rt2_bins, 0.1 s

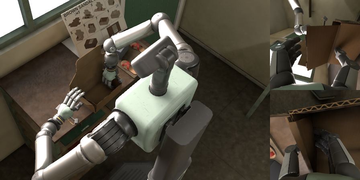R 473 -191 860, -1 -1 -100, 2 100 -1, 4, tips 0 -18 144, 23 2 145, 0 4 146, -23 5 146. L 461 48 990, 6 -98 19, 2 -19 -98, 98, tips 0 67 142, 23 -49 147, 0 -49 147, -23 -49 146. Base. Camera -274 608 2348, 34 -47 -81, -74 -67 8

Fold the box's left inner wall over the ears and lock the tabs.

0 128 128 128 128 128 128 255 128 128 128 128 128 128 128 128 128 128 128 128 128 126 134 124 128 128 56 128 123 129 128 129 128 128 129 128 128 129 128 128 128 128
